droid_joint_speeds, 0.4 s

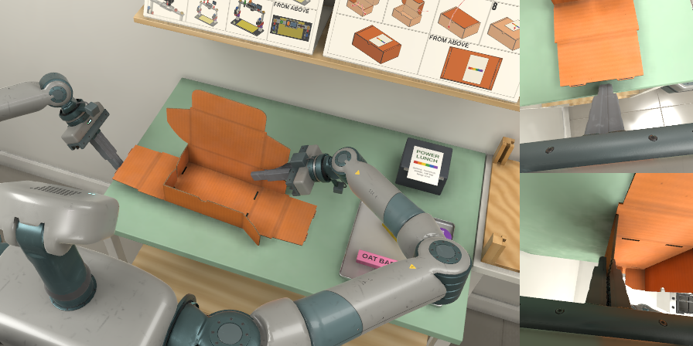R joints 79 49 -93 95 -40 44 -73, 625 -91 54, 0 87 -49, -100 1 1, 2. L joints 78 64 -83 108 105 -70 -51, 555 279 20, 0 -47 -88, -100 1 0, 0. Torso joints 609. Base. Camera -221 -387 1157, 60 20 -78, 34 -94 1

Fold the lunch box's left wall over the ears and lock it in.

[0.11, -0.02, -0.11, 0.05, -0.13, -0.04, 0.15, 1.00, 0.21, -0.11, 0.07, 0.10, 0.01, -0.22, 0.31, 1.00, 0.000, 0.000, 0.000, 0.000]
